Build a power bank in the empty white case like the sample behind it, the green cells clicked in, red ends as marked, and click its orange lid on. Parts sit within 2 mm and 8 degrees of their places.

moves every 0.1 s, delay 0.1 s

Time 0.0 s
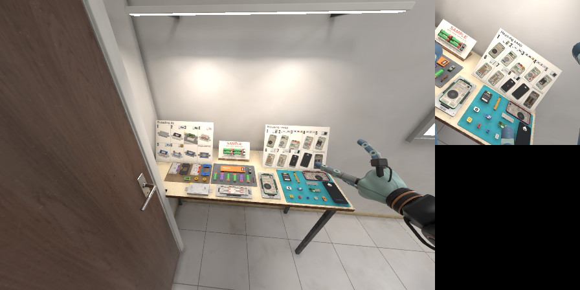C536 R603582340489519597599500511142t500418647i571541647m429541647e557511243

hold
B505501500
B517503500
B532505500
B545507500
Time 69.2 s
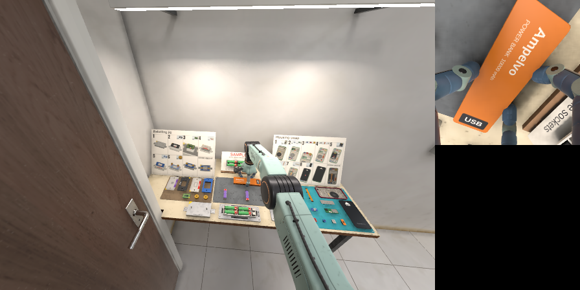C536 R547680408500600500509500600058t500459646i529520645m472519645e551597324

R500499500i498491499
R500490500
R499480499
R495476487i498490499m500493499
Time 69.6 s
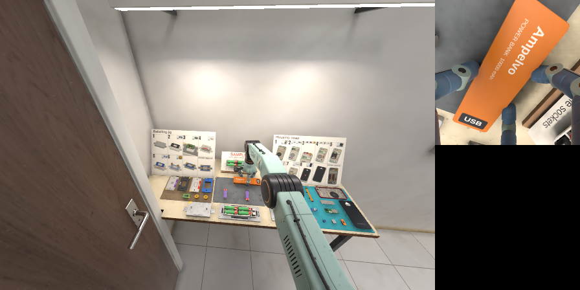C537 R547677407500600500509500600058t500458647i529519646m472519645e551595323

R489477473
R484482461
R481489454i499491498m499492499
R480495452499499500500
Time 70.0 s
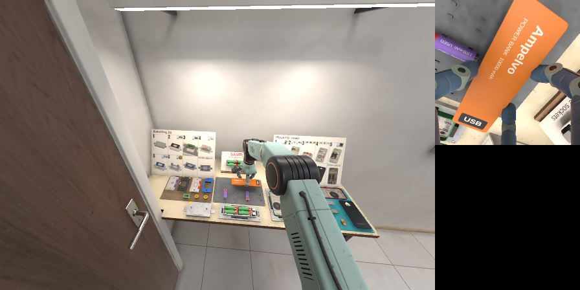C536 R542669395500600501509499600058t500457647i530518646m471518645e549571318

R481498452
R482501454
R483504459
R486507467
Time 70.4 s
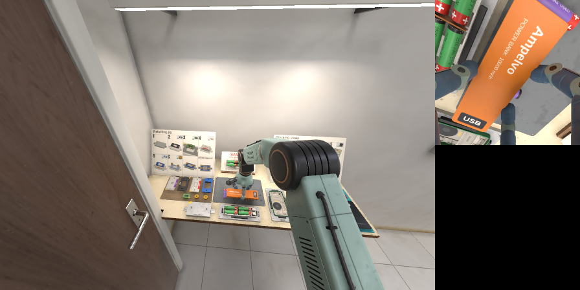C536 R533668374500600501508499600058t500457647i529518645m471518645e545552308

R491508477
R495505488
hold
hold
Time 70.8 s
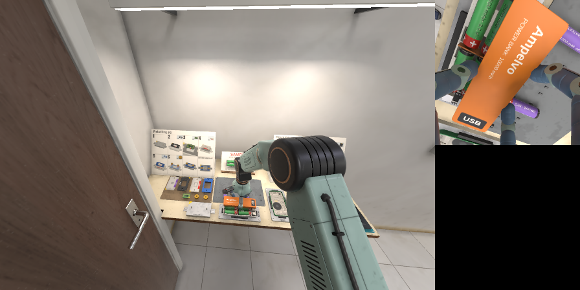C536 R530671366500600500508500600058t500457647i529518645m471518645e542547304

hold
R499502492494499501500
R498503485489498501500
R499503486489499501500
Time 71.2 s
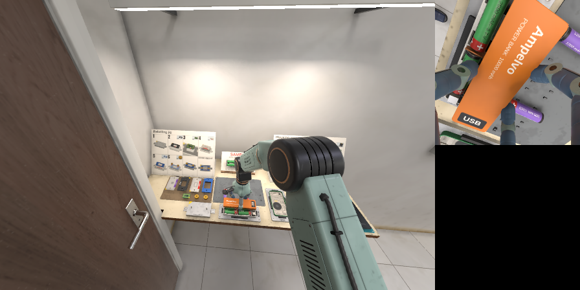C536 R529671363500600494507506600058t500457647i529518645m471518645e542548305

R499503490492499501500
R499505494495500500500
R500505497
R500504499
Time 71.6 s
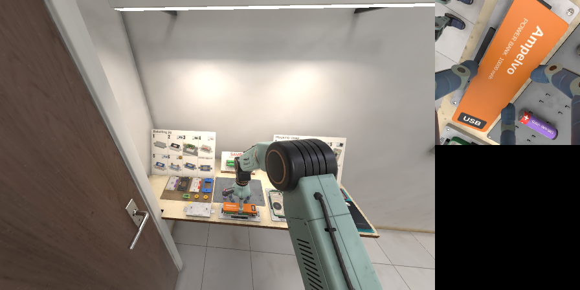C536 R529673359499599484506516598058t500457647i529518645m471518645e542551307

hold
hold
hold
R500500499502500500500
R500499496505500500500
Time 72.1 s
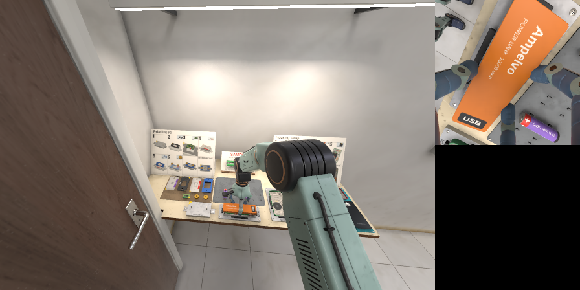C536 R529673359499599484506516598058t500457647i529518645m471518645e542552307

R500499495507500499500
R500500496509500499500
R499501498508500500500
R500501500504500500500
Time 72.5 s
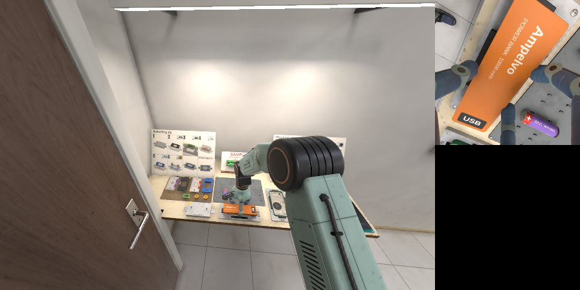C536 R529674358500600494506506600058t500457647i529518645m471518645e542547304

R500503501
R500504501
R500503500
hold
